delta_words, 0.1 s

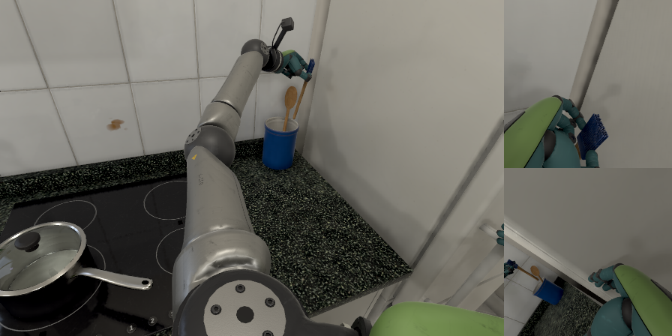R 475 367 313, -80 15 58, 59 14 79, 96, tips 15 -12 123, 21 106 124, 4 106 125, -13 107 122, -28 104 102. L 192 241 855, 85 53 6, -3 16 -99, 19, tips 17 -23 107, 17 -70 108, 6 -45 63, -10 -43 56, -22 -42 51. Camera 590, 3 58 82, 100 -5 0

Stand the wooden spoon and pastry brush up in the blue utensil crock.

R right 0 L left 3 down 3 away 6 tipnear 1 ccw 3 close 15t500495499i501507497m500500500r500500500l500500500
